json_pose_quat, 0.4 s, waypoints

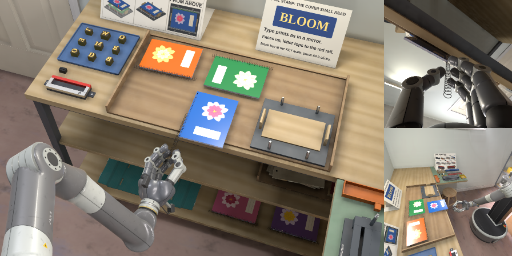R 730 -6 19, 100 1 0, -1 89 -46, 10, tips 0 -18 176, 30 9 178, 0 16 179, -30 9 178. Base. Camera -32 -344 1303, 56 19 -81, 32 -95 -1
{"arm": {"position": [0.730, -0.006, 0.019], "rotation": [0.688, -0.172, 0.685, -0.166], "gripper": 0.010, "thumb": [0.000, -0.018, 0.176], "index": [0.030, 0.009, 0.178], "middle": [0.000, 0.016, 0.179], "ring": [-0.030, 0.009, 0.178]}, "base": [0.000, 0.000, 0.000]}

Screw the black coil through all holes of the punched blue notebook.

{"arm": {"position": [0.731, -0.005, 0.019], "rotation": [0.695, 0.132, 0.692, 0.143], "gripper": 0.000, "thumb": [0.000, -0.008, 0.172], "index": [0.030, 0.007, 0.177], "middle": [0.000, 0.008, 0.176], "ring": [-0.030, 0.006, 0.176]}}
